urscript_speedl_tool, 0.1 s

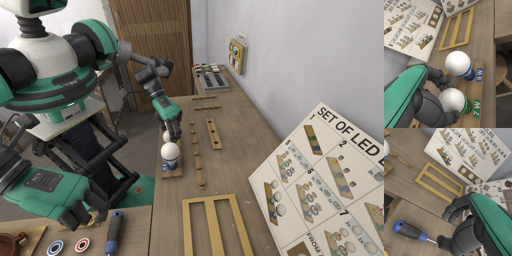R -226 341 201, 1 100 0, 100 -1 -1, 32, tips 15 23 124, 24 71 125, 6 70 125, -10 40 66, -22 39 59. L -105 408 533, 3 100 -1, -66 3 75, 39, tips 14 -19 124, 24 -72 125, 6 -74 125, -10 -43 56, -22 -42 51. Base. Camera 1297, -3 58 81, 100 6 0

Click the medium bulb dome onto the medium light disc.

speedl(in_tool([0.000, 0.000, 0.000, 0.00, 0.00, 0.00]), a=5) # right
rq_move(170) # right
set_thumb([0.000, 0.000, 0.000]) # right
set_index([0.000, 0.000, 0.000]) # right
set_middle([0.000, 0.000, 0.000]) # right
set_ring([0.000, 0.000, 0.000]) # right
set_little([0.000, 0.000, 0.000]) # right
speedl(in_tool([0.000, 0.000, 0.000, 0.00, 0.00, 0.00]), a=5) # left
rq_move(190) # left
set_thumb([0.000, 0.000, 0.000]) # left
set_index([0.000, 0.000, 0.000]) # left
set_middle([0.000, 0.000, 0.000]) # left
set_ring([0.000, 0.000, 0.000]) # left
set_little([0.000, 0.000, 0.000]) # left
set_base([0.000, 0.000, 0.00])
